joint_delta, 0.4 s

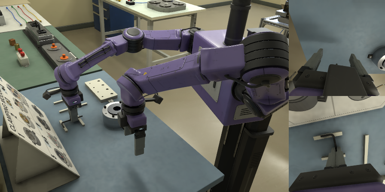R joints 94 14 72 50 -48 -95 -136, 648 -129 18, 0 0 -100, 33 -95 0, 5. L joints 146 31 33 112 -29 -72 74, 458 177 118, 0 0 -100, 13 -99 0, 88. Torso joints 706. Base. Camera 593 786 680, -22 -82 -53, -97 25 2

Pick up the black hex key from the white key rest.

R516551525564495528443495 L473501533466536490464443
